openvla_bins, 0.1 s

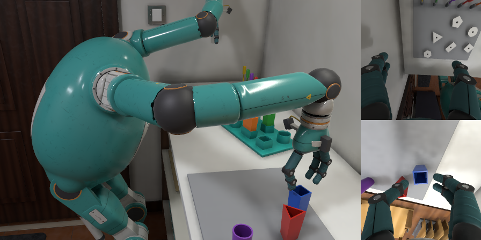R 287 140 777, 0 90 45, 88 -21 43, 50, tips 0 -34 146, 12 33 147, -12 33 147. L 149 -384 1533, -1 90 44, 14 43 -89, 126, tips 0 75 145, 12 -74 147, -12 -74 147. Base. Camera 1434, 1 -90 -44

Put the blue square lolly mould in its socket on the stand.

128 133 131 128 127 128 101 128 128 128 128 128 128 128 128 128 128 128 128 128 128 128 255 128 128 128 128 128 128 128 128 128 128 128 128
